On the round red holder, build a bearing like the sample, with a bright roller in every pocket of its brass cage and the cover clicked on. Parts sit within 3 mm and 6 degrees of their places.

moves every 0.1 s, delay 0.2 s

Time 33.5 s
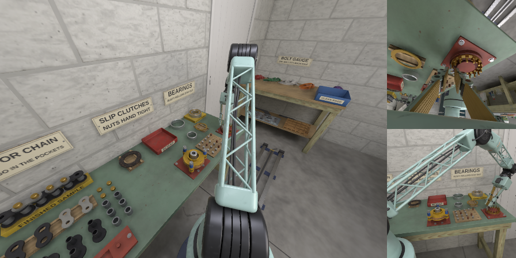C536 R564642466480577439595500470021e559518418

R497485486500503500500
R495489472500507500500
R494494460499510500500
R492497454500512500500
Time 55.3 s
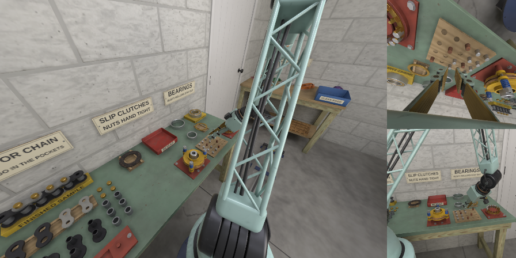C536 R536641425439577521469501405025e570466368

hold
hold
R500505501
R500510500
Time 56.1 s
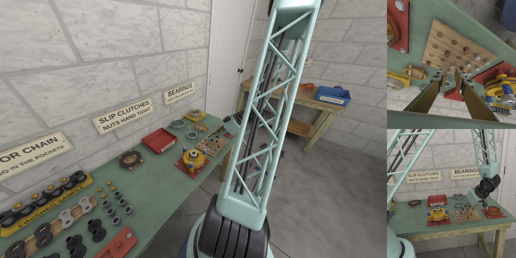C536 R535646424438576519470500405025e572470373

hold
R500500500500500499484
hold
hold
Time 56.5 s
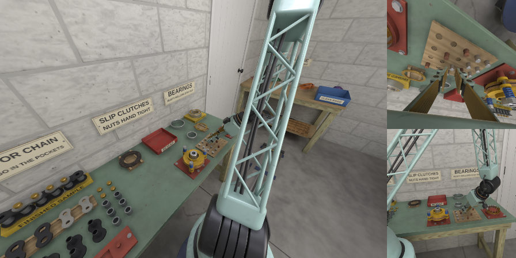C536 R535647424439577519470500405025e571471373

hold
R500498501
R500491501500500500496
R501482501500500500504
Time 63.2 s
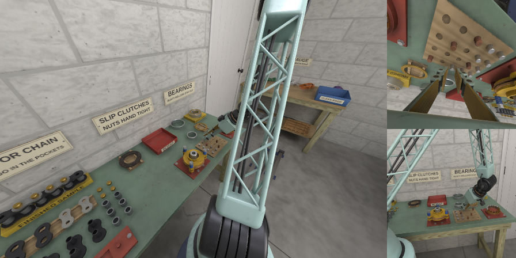C536 R528647431439577519470500405025e566471376

hold
hold
hold
hold
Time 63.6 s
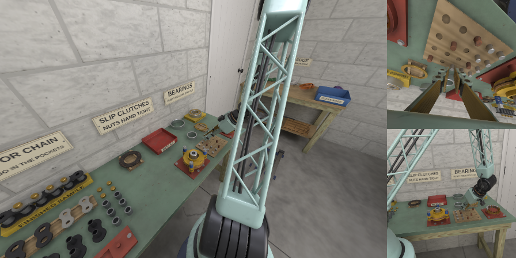C536 R528647430439577519470500405013e566471376

hold
R500496500
R500489500
R504478501
R510469504
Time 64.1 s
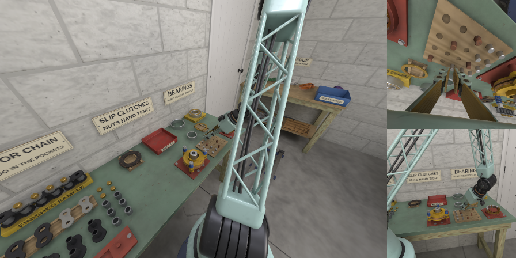C536 R528645430439576519470500405013e565470375

R521470509
R535481516
R546493521
R550499523
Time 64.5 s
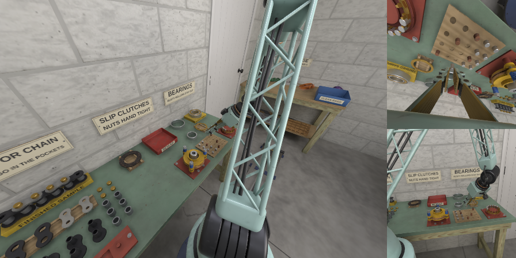C536 R536634434439577519470500405013e566465367

R550501523
R550502522
R548502521
R543502520
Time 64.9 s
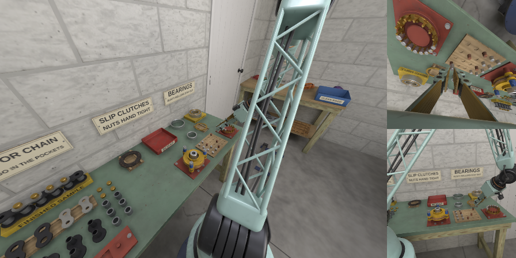C536 R557634443438576518471499404013e578471370

R534501516
R523501511
R513501506
hold
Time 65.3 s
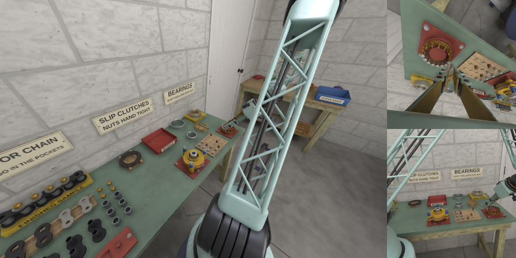C536 R571634450438576518471499404013e586476372

hold
hold
R500500500
R500502500
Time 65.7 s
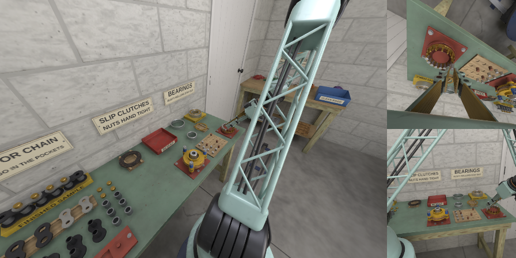C536 R572634450439577519470500405013e587476372

R500504500
R500508500
R500510500
R500512500
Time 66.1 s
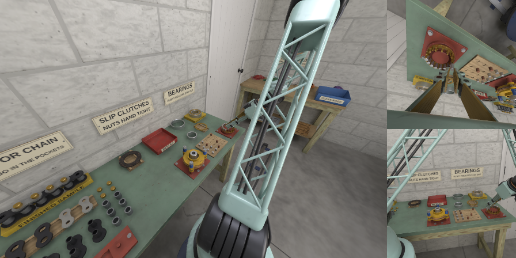C536 R572636450439577519470500405013e587477373

R500512500
R500511500
R500508500500500499500
R500505500500500499510
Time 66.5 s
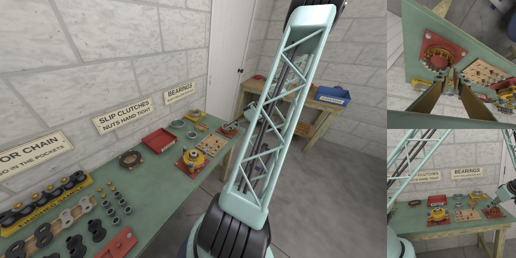C536 R572641450438576519470500405013e589480376

R500502500500500499508
R500500500500500500500
R500500500
hold
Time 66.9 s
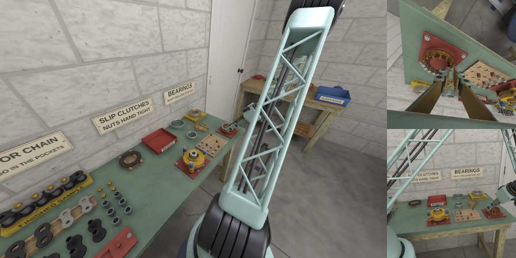C536 R572642450439577519470500405021e589480376

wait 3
R499492500
R497485498500499500504
R488484487500496500500
R477491475500493500500
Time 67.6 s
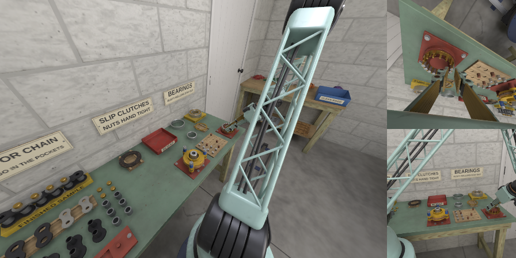C536 R572640450439577519470500405021e588479374

R468497465500490500500
R465500461500488500500
R463501459499487500500
R462501459499487501500
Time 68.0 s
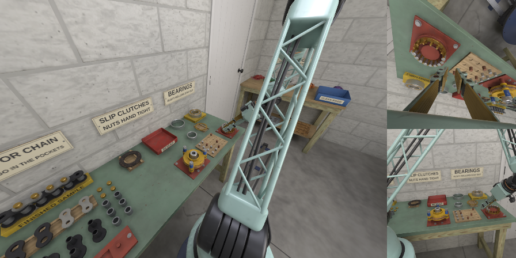C536 R562637439438577514480501402025e582473371

R462501459499487501500
R464502460498487501500
R466504463498488500500
R472509469498490500500
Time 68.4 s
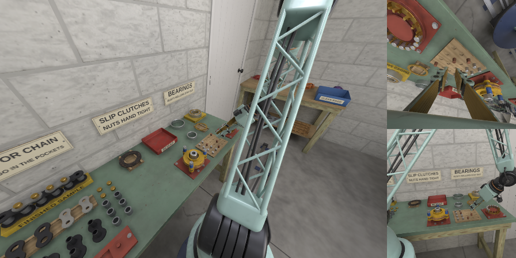C536 R547637423436577503497502400025e574468369

R482512480499493501500
R492514491
R498510498
hold
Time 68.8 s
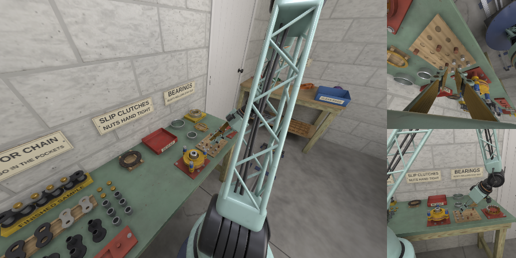C536 R537641412436577496508501400025e571469371

hold
hold
R500505500
R499510499
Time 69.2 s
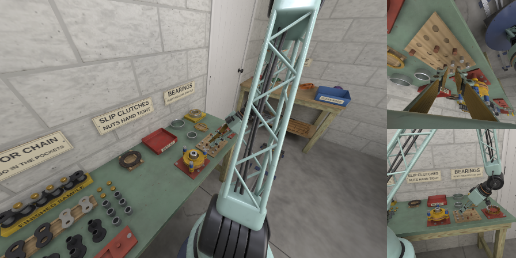C536 R537642412436577495509500400025e571470372

R499512500
R500509500
R500506500
hold
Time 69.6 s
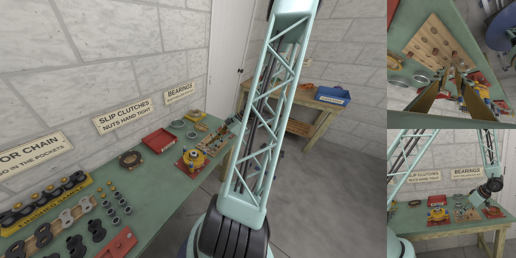C536 R537646412436576495509500400025e573473375

hold
R500499500500500499484
hold
hold
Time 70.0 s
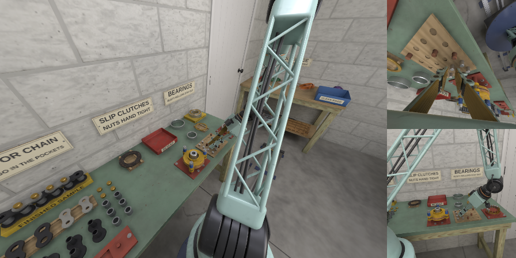C536 R536647411436577495509500400025e572473375

hold
hold
hold
R501499500500500500496
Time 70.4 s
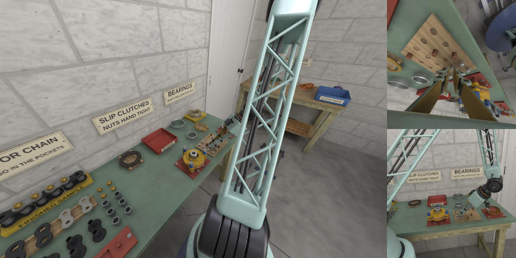C536 R536647411436577495509500400013e572473375

R501493500500500500504
R501485500
R503474504
R509469509
R520474519
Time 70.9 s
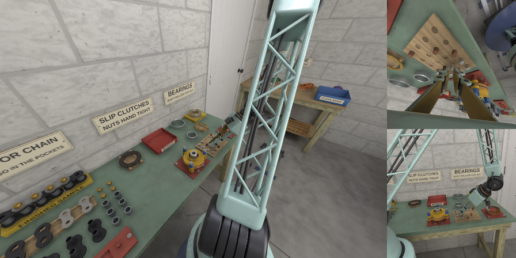C536 R537641412437577495508501400013e571469371

R530485530
R536495536
R538500537
R538502536
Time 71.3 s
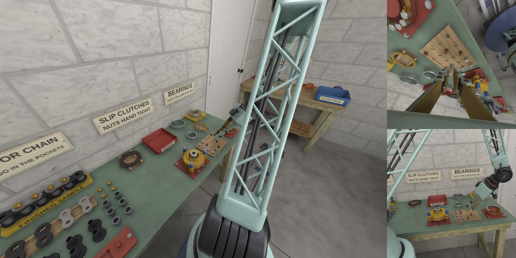C536 R548633422437577494509499400013e574469370

R538502536
R538502536501501500500
R537502536
R533502533
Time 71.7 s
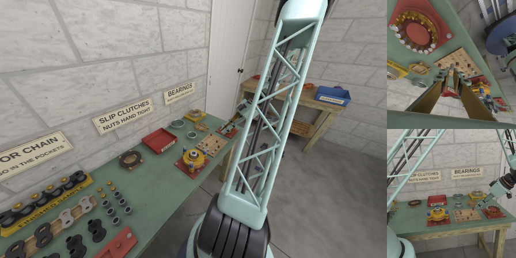C536 R563634437436577493510499400013e582478377

R529501528
R522501521
R514501514
R506501507
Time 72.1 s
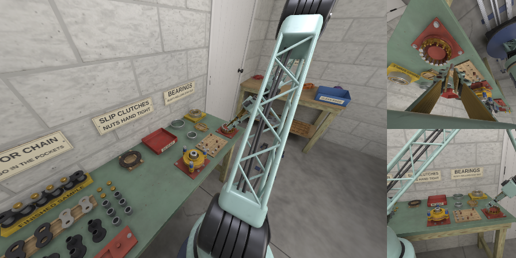C536 R575634448436576493509499400013e588485382

hold
R500501500
hold
hold
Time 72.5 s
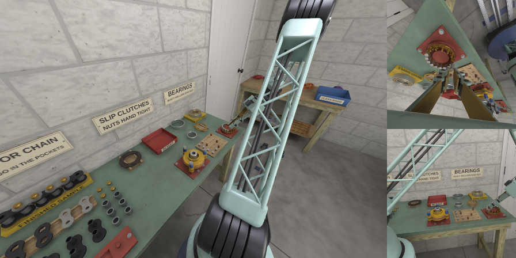C536 R577634450436577494509500400013e589486382

hold
R500503501
R500506501
R500510500
R500512500
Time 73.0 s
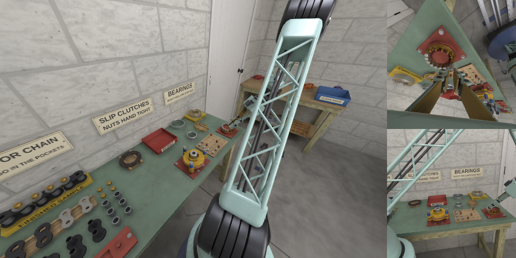C536 R577635450436577494509500400013e589487383

R500512500
R500511500
R500509499
R500507500500500500510
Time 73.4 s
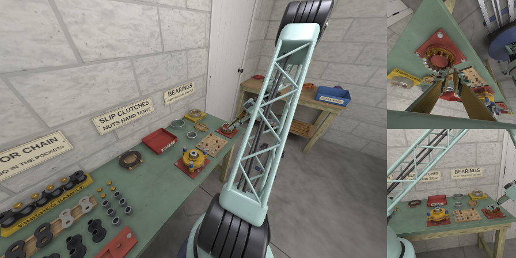C536 R577640450436576494509500400013e591490385

R500503500500500500508
hold
R500500500
hold
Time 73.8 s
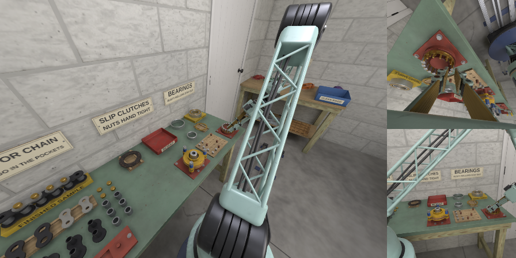C536 R577642450436576494509500400021e591491386

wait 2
R500492499
R498484496500499500504
R489484484500496499500
R478491471500492500500
